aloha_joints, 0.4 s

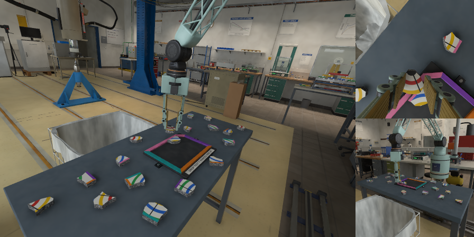R joints 1 51 93 0 35 55, 879 -19 925, 1 0 -100, -82 -57 -1, 43. Torso joints 223. Camera 423 563 1258, 54 -75 -37, -78 -62 9
[0.021, 0.898, 1.626, -0.004, 0.605, 0.952, 0.24, 0.223]

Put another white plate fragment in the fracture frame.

[-0.043, 0.820, 1.857, 0.004, 0.466, 0.693, 0.19, 0.223]
